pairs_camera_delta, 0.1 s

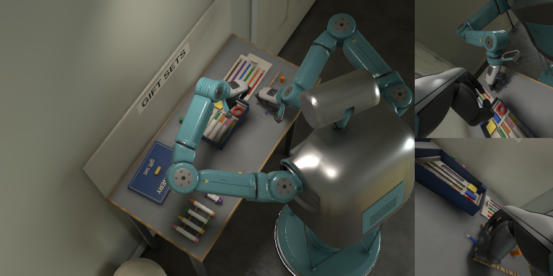R 224 -116 1983, 6 41 91, -70 -63 33, 8, tips 18 31 106, 18 63 108, 7 44 74. L 105 -124 1802, 6 41 91, -72 65 -24, 8, tips 18 -31 107, 18 -63 108, 7 -44 74. Base. Camera 1799, -7 -41 -91

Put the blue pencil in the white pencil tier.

R: position x=-1 y=+11 z=+0 rotation rx=-0.1 ry=+0.2 rz=+0.0 grip=+1 thumb thumb_x=+0 thumb_y=+0 thumb_z=+0 index index_x=+0 index_y=+0 index_z=+0 middle middle_x=+0 middle_y=+0 middle_z=+0 | L: position x=+0 y=+0 z=+1 rotation rx=-0.1 ry=+0.0 rz=+0.0 thumb thumb_x=+0 thumb_y=+0 thumb_z=+0 index index_x=+0 index_y=+0 index_z=+0 middle middle_x=+0 middle_y=+0 middle_z=+0 | base forward=+0 left=+0 turn_left=+0.0
